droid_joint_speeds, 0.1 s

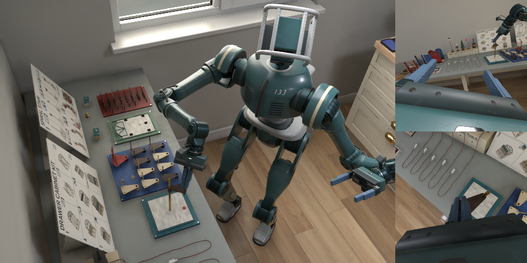R joints 76 24 -66 95 -129 86 48, 582 -52 209, 56 15 -82, 26 -97 0, 3. L joints -17 29 69 122 112 -79 115, 319 435 287, 86 -51 -7, -49 -77 -41, 110. Torso joints 372. Base. Camera 1294 454 1411, -58 -38 -73, -58 82 4

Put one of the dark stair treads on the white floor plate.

[-0.15, 0.19, -0.03, 0.33, -0.07, 0.00, 0.13, 0.96, 0.00, 0.00, 0.00, 0.00, 0.00, 0.00, 0.00, 0.00, 0.000, 0.000, 0.000, 0.00]
